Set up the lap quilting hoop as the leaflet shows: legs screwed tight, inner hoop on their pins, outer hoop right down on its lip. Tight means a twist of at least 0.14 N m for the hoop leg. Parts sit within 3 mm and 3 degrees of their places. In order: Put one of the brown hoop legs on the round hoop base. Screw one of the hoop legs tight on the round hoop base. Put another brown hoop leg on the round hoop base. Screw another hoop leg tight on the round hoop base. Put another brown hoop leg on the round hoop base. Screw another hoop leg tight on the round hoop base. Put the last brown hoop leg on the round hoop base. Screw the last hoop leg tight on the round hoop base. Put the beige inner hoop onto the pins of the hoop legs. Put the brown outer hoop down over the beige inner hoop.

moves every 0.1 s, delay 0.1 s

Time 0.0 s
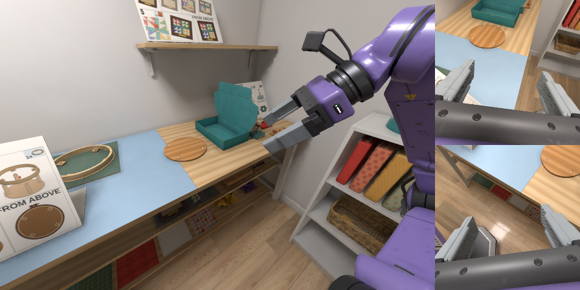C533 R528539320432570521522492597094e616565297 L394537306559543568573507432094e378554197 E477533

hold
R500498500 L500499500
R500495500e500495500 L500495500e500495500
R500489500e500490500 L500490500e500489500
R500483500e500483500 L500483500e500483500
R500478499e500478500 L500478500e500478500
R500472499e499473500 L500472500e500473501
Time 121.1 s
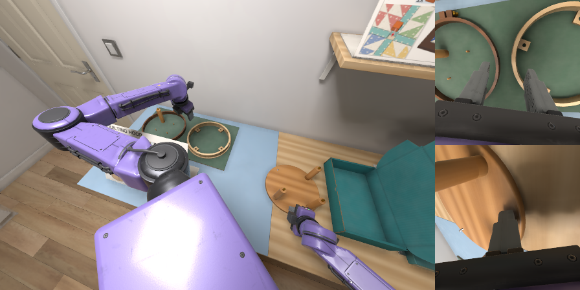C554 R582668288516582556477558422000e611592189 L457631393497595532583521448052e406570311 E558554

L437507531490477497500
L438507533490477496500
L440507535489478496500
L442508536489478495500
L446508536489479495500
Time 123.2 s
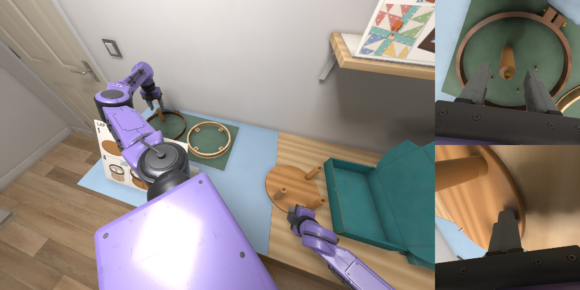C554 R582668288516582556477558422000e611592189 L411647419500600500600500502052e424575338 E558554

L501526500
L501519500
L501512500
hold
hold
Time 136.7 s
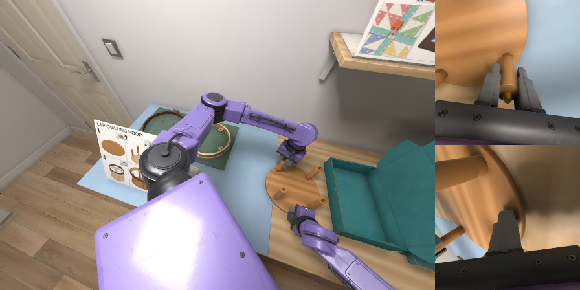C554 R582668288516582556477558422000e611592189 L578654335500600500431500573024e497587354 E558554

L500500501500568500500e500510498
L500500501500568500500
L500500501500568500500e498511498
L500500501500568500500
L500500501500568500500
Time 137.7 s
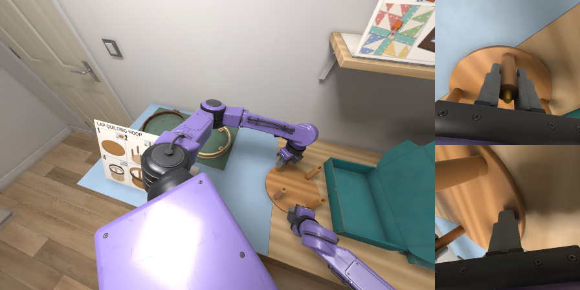C554 R582668289516582556477558422000e611592189 L578654335500600500593500537024e496593353 E558554

L501500501500567500500
L501500501500568500500e498508498
L501500501500568499500
L501500501500568499500e498509498
L501500501500568500500
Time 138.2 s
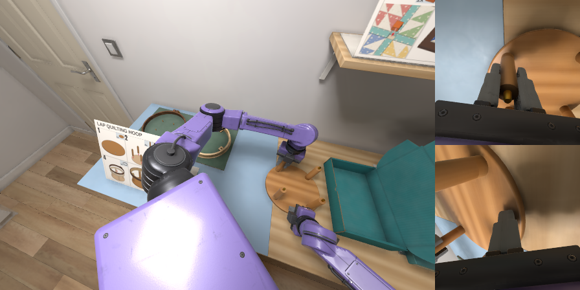C554 R583668288516582556477558422000e611592189 L578654335500600500577500436024e495597352 E558554

L501500501500568500500e498509497
L501500501500568500500
L501500501500564500500e499508497
L501500501500546500500
L501500501500525500500
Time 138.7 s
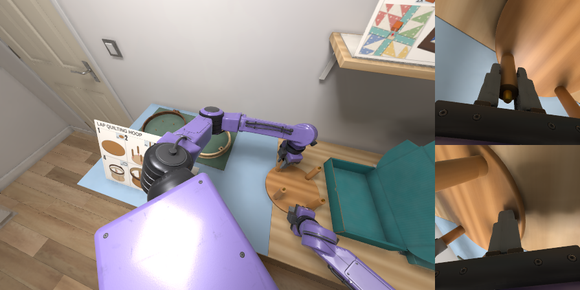C554 R583668288516582556477558422000e611592189 L578655335500600500501500400024e495600351 E558554

hold
hold
hold
hold
L501500501500492500510
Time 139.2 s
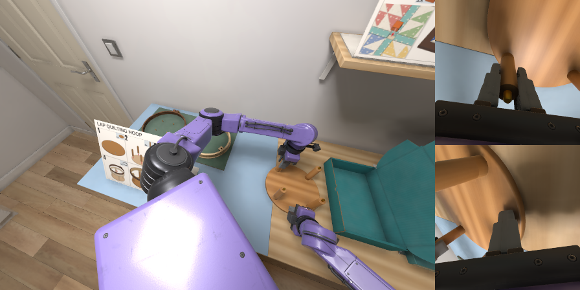C554 R583668289516581556477558422000e611592189 L578655335500600500479500402024e495600351 E558554

L501500501500482500509
L501500500500463500500e500497501
L501500499500447500500
L501500499500436500500e500495502
L501501500500431500500
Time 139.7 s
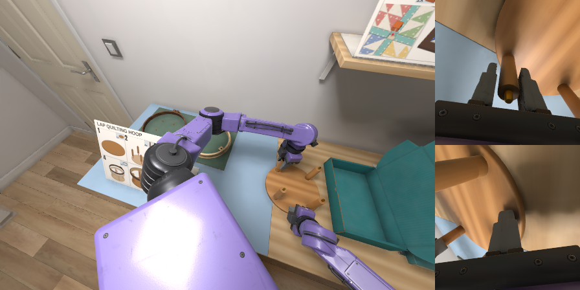C554 R583668288516582556477558422000e611592189 L578654335500600500523500403033e495599351 E558554

L500501501500429500500e500494502
L500501501500428500500
L500500500500428500500e501493502
L500500500500429500500
L501500500500429500500e501493502
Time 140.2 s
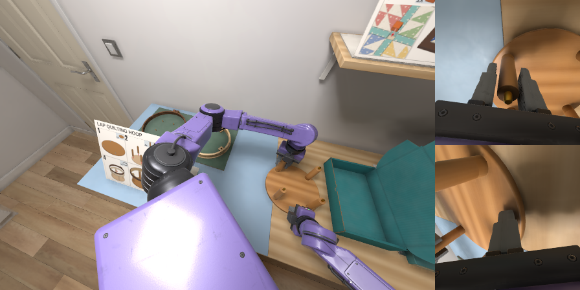C554 R583668288516582556477558422000e611592189 L578655336500600501591500458033e496596352 E558554

L501500500500429500500
L501500500499428500500e501495501
L501500500499428500500
L500500500500429500500e502494501
L500500500500429500500
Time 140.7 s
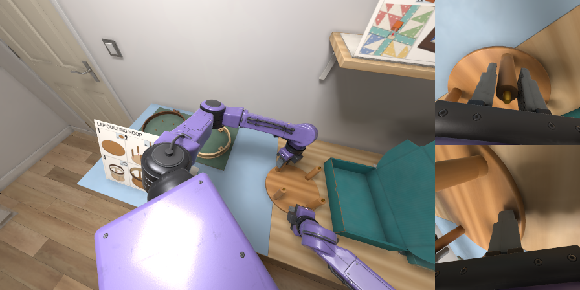C554 R583668288516582556477558422000e611592189 L578654336500600500577500564033e496592353 E558554

L500501500500429500500e502494501
L501500500500428500500
L501501500499428500500e502493501
L501500500499428500500
L500500500499429500500e502493501
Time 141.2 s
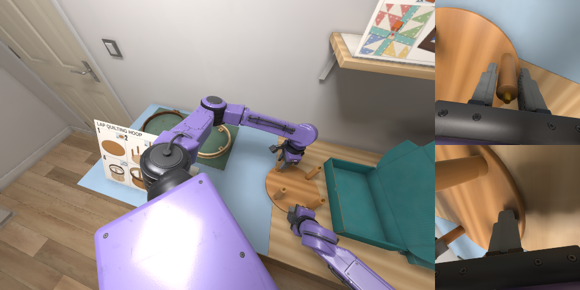C554 R583668288516582556477558422000e611592189 L578654335500600500495500600033e497589354 E558554

L500500500500429500500
L500500500500429500500e501493501
L501500500500429500500
L501500501499428500500e501493501
L501500501500430500500
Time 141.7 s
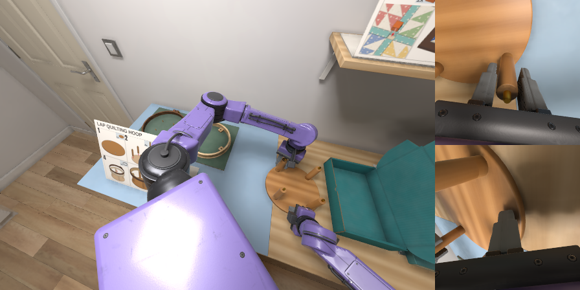C554 R583668288516582556477558422000e611592189 L578654335500600500408500539033e497585354 E558554

L501501500500440500500e500493501
L501500500500454500467
L501500499499482500500
L501500500500509500500e498503500
L501500500500536500500
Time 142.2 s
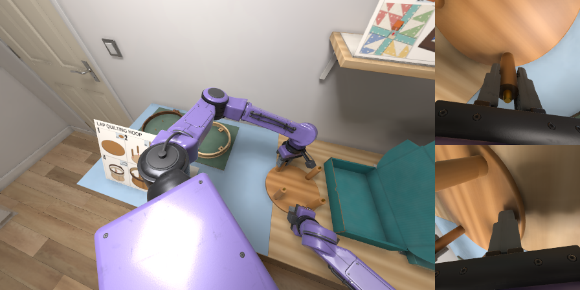C554 R583668288516582556477558422000e611592189 L578654336500600500403500474024e498583354 E558554

L500500500500553500500e499510499
L500500500500563500500
L500500500500566500500e499509499
L500500500500568500500
L500500500500568500500e498509499
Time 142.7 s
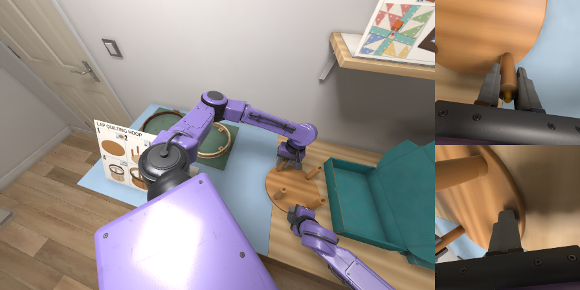C554 R582668288516582556477558422000e611592189 L578654335500600500409500541024e497586354 E558554

L500500500500568500500
L500500500500568500500e498509499
L500500500500568500500
L500500501500568500500e500509498
L500500501500567500500
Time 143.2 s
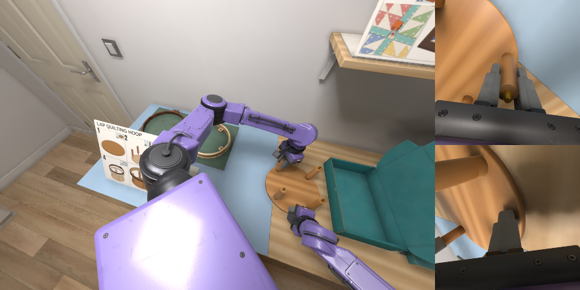C554 R582668288516582556477558422000e611592189 L578654335500600500483500599024e497589354 E558554

L500500501500567500500e498510498
L500500501501568500500
L500500501501568500500e498510498
L500500502501568500500
L500500502501568500500e499509498
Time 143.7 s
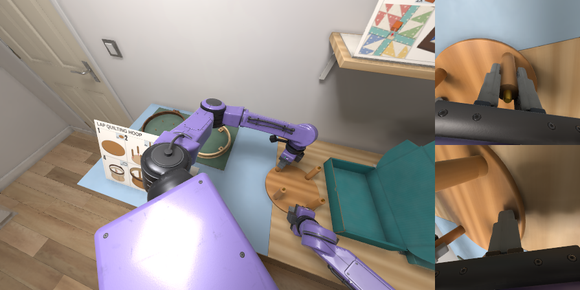C554 R582668289516582556477558422000e611592189 L578655335500600500578500562024e496593353 E558554

L501500502500568500500
L501500502500568499500e498509498
L501500502500568499500
L501500502500568499500e498508498
L501500502500568499500
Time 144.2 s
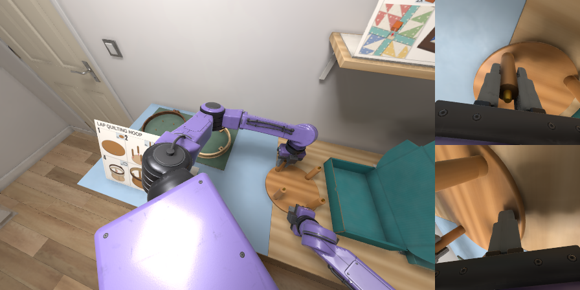C554 R583668289516581556477558422000e611592189 L578655335500600500598500480024e496596352 E558554

L501500502500567499500e498508498
L501500502500567499500
L502500501500568499500e498508498
L502500501500568499500
L502500501500564499500e499509497
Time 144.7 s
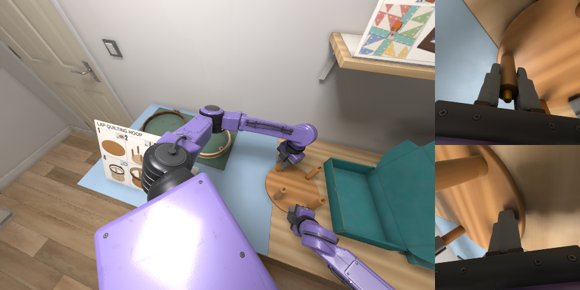C554 R583668289516581556477558422000e611592189 L577655335500600500529500404024e495599351 E558554

L502500501500546499500
hold
L502500501500510499500
hold
hold
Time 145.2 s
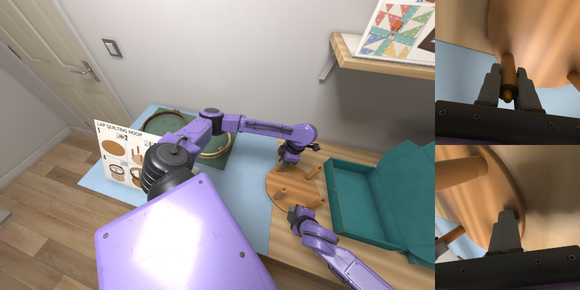C554 R583668289516581556477558422000e611592189 L578655335500600500479500402024e495600351 E558554

hold
L502500501500492500510
L502500501500481500509
L501500500500463499500e500498501
L500500500500447499500
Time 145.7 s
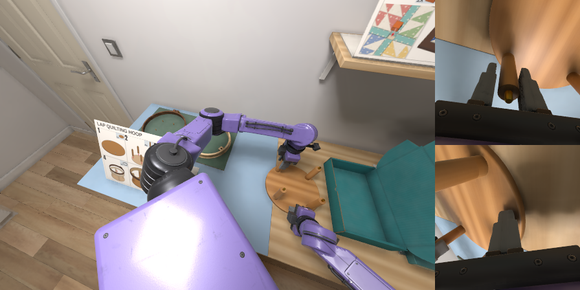C554 R582668288516582556477558422000e611592189 L578655336500600500491500400033e495600351 E558554

L500500499500435500500e500495502
L501500500499431500500
L501500500499429500500e501493502
L501500501500429500500
L500500500500428500500e501493502
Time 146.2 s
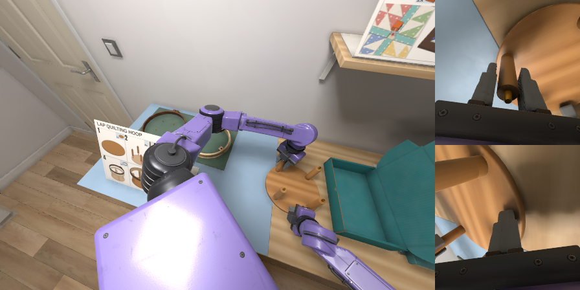C554 R582668288516582556477558422000e611592189 L578655335501600500566500425033e495597352 E558554

L500500500500428500500
L501500500500428500500e501493502
L501500501500429500500
L501501500499429501500e502494501
L501500500499429500500
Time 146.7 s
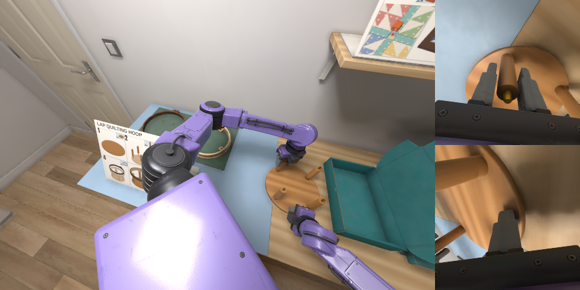C554 R582668288516582556477558422000e611592189 L578655336500600501598499518033e496594353 E558554

L500500500499429500500e502494501
L500500500500428500500
L500501500500428501500e502494501
L501500500500428501500
L501500500499429500500e502493501
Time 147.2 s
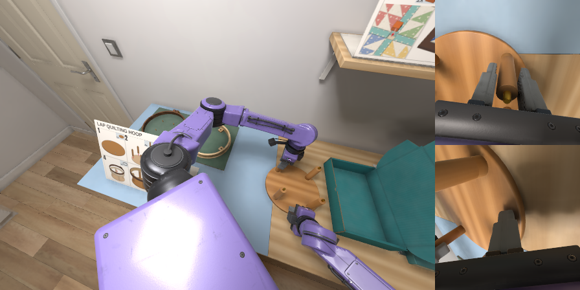C554 R583668288516582556477558422000e611592189 L578655336500600501535500593033e496591353 E558554

L501500500500429500500
L500500500500429500500e501493501
L500500500500429500500
L500501500499429500500e501494501
L501500500499428500500
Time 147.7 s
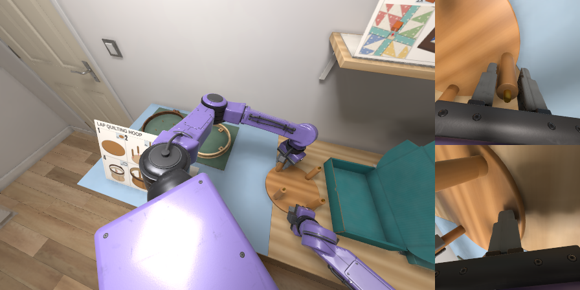C554 R583668288516582556477558422000e611592189 L578655335500600500439500579033e497587354 E558554

L501501500500428500500e501492501
L501500501500430500500
L501500500500440500500e499494501
L501500500500454500467
L500500500500482500500
